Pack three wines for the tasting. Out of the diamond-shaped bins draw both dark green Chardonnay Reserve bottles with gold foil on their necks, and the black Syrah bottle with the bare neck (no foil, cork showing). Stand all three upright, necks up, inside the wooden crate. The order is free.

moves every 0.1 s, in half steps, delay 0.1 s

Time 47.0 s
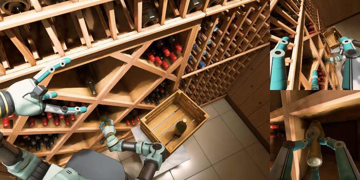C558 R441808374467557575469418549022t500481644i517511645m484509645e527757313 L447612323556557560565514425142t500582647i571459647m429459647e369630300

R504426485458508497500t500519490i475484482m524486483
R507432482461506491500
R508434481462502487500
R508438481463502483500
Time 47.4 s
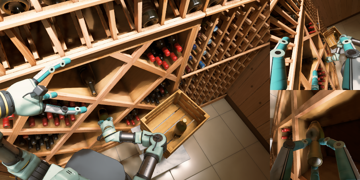C558 R442797371473576559468435569022t500481644i516510645m483508645e525739321 L447612323556557560565514425142t500582647i571459647m429459647e369630300

R509438482463500483500
R508438481464500484500i476484483m526488482
R507438485469500485500
R504436488472500487500
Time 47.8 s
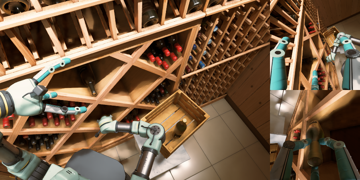C558 R444788368482590540463456582022t500481644i517510645m484509645e521720326 L447612323556557560565514425142t500582647i571459647m429459647e369630300

R503436490475500490500
R504434488478500490500
R511434473476500488500
R520434457474500487500
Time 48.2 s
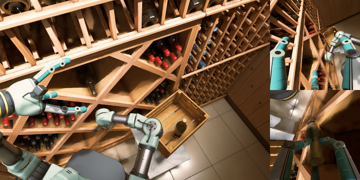C558 R445779365489596525460473587022t500481644i517510646m484510645e516708327 L447612324556557560565514425142t500582647i571459647m429459647e369630300

R527428447473502489500t500518491i474484481m524485482
R534422445475502490500
R546408452479504491500
R557396461485508493500
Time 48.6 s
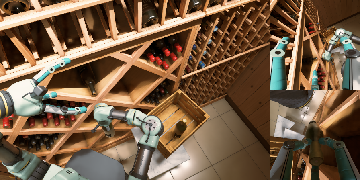C558 R451767356496600509459490591022t500481645i517509645m484509645e517695324 L447612323557557560565514425142t500582647i571459647m429459647e369630300

R565384473489512494500
R570380480493514497500
R571376485494514498500
R573376487496514499500
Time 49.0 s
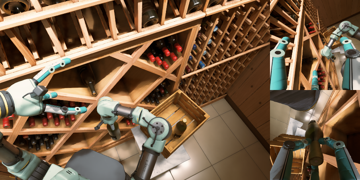C558 R463748352499600503466497594022t500481645i517509645m484509645e524679316 L447612323556557560565514425142t500582647i571459647m429459647e369630300

R577380488496514499500
R583388487496514499500
R598408487496516499500
R614432489497516497500
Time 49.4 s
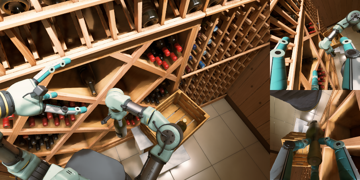C558 R478729350499600501474499597022t500480645i517509645m484509645e532669304 L447612323557557560565514425142t500582647i571459647m429459647e369630300

R627460492498518499500
R633478494500518500500
R633488494500518500500
R633490494501518498500
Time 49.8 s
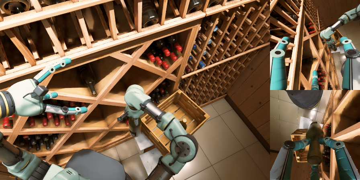C558 R501725349499600500485500599022t500480645i517509645m484509645e545670293 L447612323556557560565514425142t500582647i571459647m429459647e369630300

R632490493500518497500e558530457
R632490493500518497500e553532460
R630492495498518499500e546530462
R632490496501518498500e537522463
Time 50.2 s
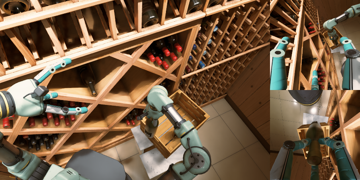C558 R526725349499600500497500600022t500480645i517509645m484509645e555675285 L448612323556557560565514425142t500582647i571459647m429459647e369630300

R630490495501518498500e531520468
R626488494501516498500e524520476
R603488496500514500500e516516487
R578490496498510499500e508512496
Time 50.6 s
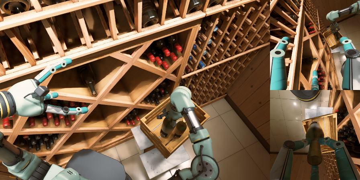C558 R549725348499600500507500600022t500480645i517509645m484509645e561679280 L448612323556557560565514425142t500582647i571459647m429459647e369630300

R541490497500506497500e503506500
Re499502504
hold
hold
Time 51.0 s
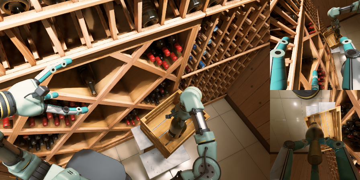C558 R555726348500600500510500600022t500480645i517509645m484509645e562680279 L448612323556557560565514425142t500582647i571459647m429459647e369630300

hold
hold
hold
R495488496
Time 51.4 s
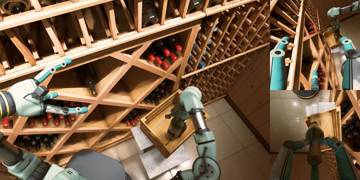C558 R554725348500600500510500600022t500480645i517509645m484509645e561680279 L448612323556557560565514425142t500582647i571459647m429459647e369630300

R493486497
hold
hold
hold
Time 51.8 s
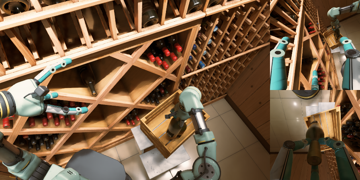C558 R554725348500600500510500600022t500480645i517509645m484509645e561680279 L448612323556557560565514425142t500582647i571459647m429459647e369630300

hold
R496516499i474486481m524487483
R494546498
R495582496
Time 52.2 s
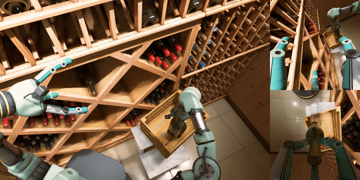C558 R554729348500600500510500600022t500480645i516509645m484509645e563682279 L448612323556557560565514425142t500582647i571459647m429459647e369630300

R497602497
R497614497
R497616497
R497616497
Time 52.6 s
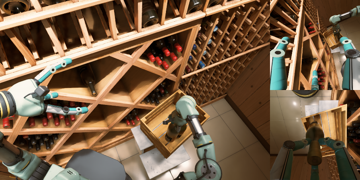C558 R554751348500600500510500600022t500480645i516510645m484509645e567694279 L448612323556557560565514425142t500582647i571459647m429459647e369630300

R496616499
R497614497
R497610497
R497594497
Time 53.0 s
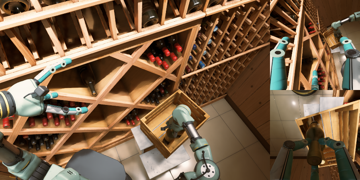C558 R554774348500600500510500600022t500480645i516510645m484509645e570707280 L448612323556557560565514425142t500582647i571459647m429459647e369630300

R497572497
R497542497i475484481m525488483
R496520499
R496504499
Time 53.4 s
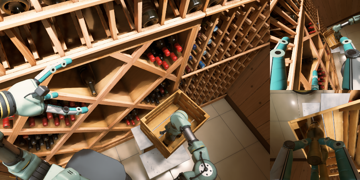C558 R554786348500600500510500600022t500480645i517509645m484509645e570714280 L448612323556557560565514425142t500582647i571459647m429459647e369630300

hold
hold
hold
hold
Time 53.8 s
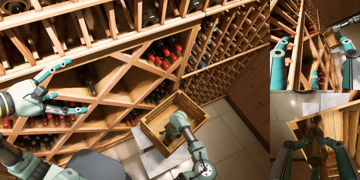C558 R554786348500600500510500600022t500480645i517509645m484509645e570714280 L447612323556557560565514425142t500582647i571459647m429459647e369630300

Rt500486501i507504499m494504499
Rt500478505i506504499
Rt500478504i506504498m494504498
Rt500478502i507504499m493503499
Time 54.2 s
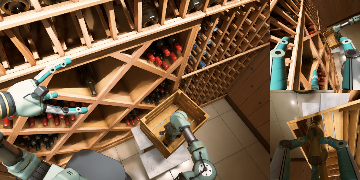C558 R554785348500600500510500600042t500461649i522512643m479512643e570714280 L447612323556557560565514425142t500582647i571459647m429459647e369630300

R500504497t500478500i509505502m489506502
Ri507504503m492504503
R498502499t500489500i503502503m496503503
Rt500492500
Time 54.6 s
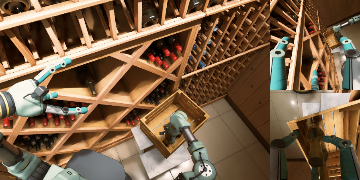C558 R554786348500600500510500600070t500439649i530517646m470517646e570714280 L448612323556557560565514425142t500582647i571459647m429459647e369630300

Rt500493500
Rt500493500
Rt500494500
Rt500494499
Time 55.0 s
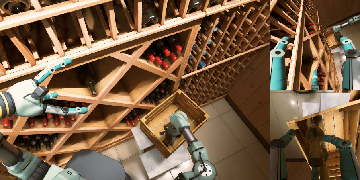C558 R554786348500600500510500600076t500430649i529517646m470517647e570714280 L447612323556557560565514425142t500582647i571459647m429459647e369630300

Rt500493499
Rt500494499
R498490499t500495499e497488503 L497492497e502494504
R498478499t500494499e497476503 L497480497e502482504
